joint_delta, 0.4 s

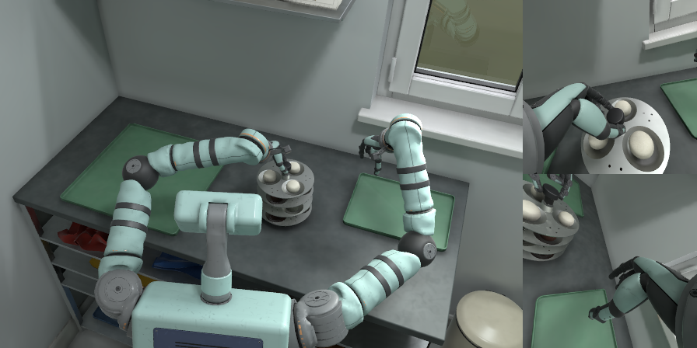R joints 91 72 -11 81 129 -130 44, 619 -345 197, 0 0 -100, 87 50 0, 42, tips 12 2 104, 13 76 105, 5 36 62. L joints 133 37 -68 88 102 -94 130, 594 -113 188, 6 -47 -88, -99 -14 1, 18, tips 13 -17 105, 13 -59 105, 5 -36 62. Torso joints 65. Base. Camera -476 -177 1155, 73 9 -68, 12 -99 0

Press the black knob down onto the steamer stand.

R500500500500500500500499t500500500i500500500m500500500 L500500500500499500500483t501488497i502513497m500500497 B500500500
